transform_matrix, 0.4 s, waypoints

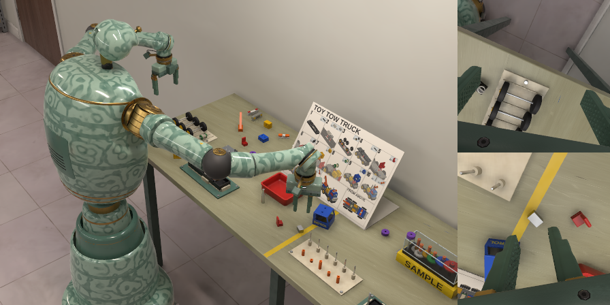R 390 -662 116, 0 0 -100, -64 77 0, 32. L 479 243 152, 0 0 -100, 98 19 0, 110. Base. Camera -744 -1649 1410, 52 62 -58, 77 -64 0
right matrix: -0.769 -0.639 -0.004 0.390 -0.639 0.769 -0.001 -0.662 0.004 0.002 -1.000 0.116; gripper: 0.032
left matrix: -0.191 0.982 -0.002 0.479 0.982 0.191 0.002 0.243 0.003 -0.002 -1.000 0.152; gripper: 0.110
base: 0.000 0.000 0.000

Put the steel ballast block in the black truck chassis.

right matrix: -0.372 -0.928 0.000 0.391 -0.928 0.372 -0.003 -0.662 0.003 -0.001 -1.000 0.067
left matrix: -0.191 0.982 -0.002 0.479 0.982 0.191 0.002 0.243 0.003 -0.002 -1.000 0.151
